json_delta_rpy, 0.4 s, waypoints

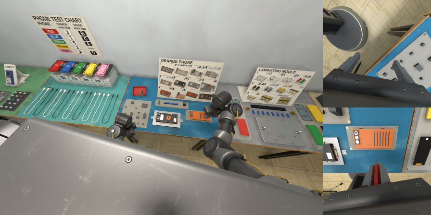R 533 -209 141, 0 0 -100, 36 -93 0, 16. L 308 289 63, 0 0 -100, 80 60 0, 94. Base. Camera 116 18 841, 50 13 -86, 26 -97 0

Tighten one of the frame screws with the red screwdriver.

{"right": {"position": {"x": -0.1, "y": -0.7, "z": -0.1}, "grip": 0.00}, "left": {"position": {"x": -0.3, "y": -0.4, "z": 0.4}, "rotation": {"roll": 0.1, "pitch": 0.0, "yaw": 0.0}}, "base": {"forward": -46.7, "left": -5.3, "turn_left": 13.4}}
